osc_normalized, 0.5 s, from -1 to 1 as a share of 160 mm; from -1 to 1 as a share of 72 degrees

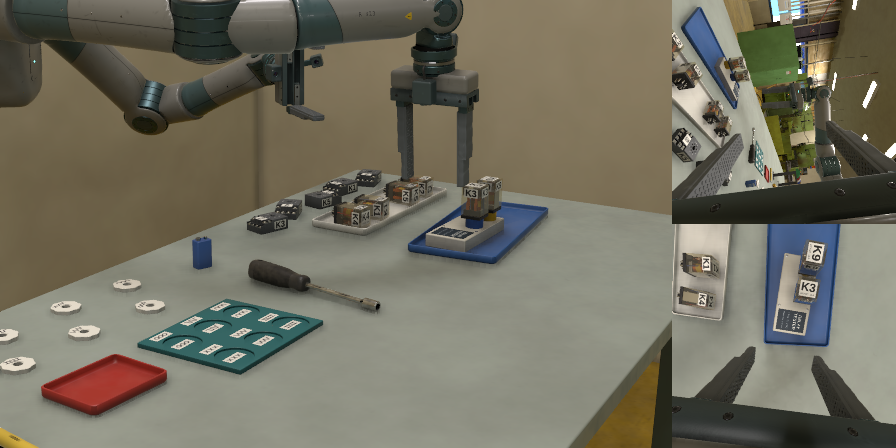R 773 -442 936, 6 6 -100, 77 -64 1, 84. L 645 -23 1019, 25 -97 1, 0 1 100, 124. Camera 343 -2063 1340, 16 95 -28, 99 -16 1

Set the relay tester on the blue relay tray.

[-0.094, -0.078, 0.101, 0.000, 0.000, 0.000, -0.32, 0.001, -0.002, 0.000, 0.000, 0.000, 0.000, -0.93]
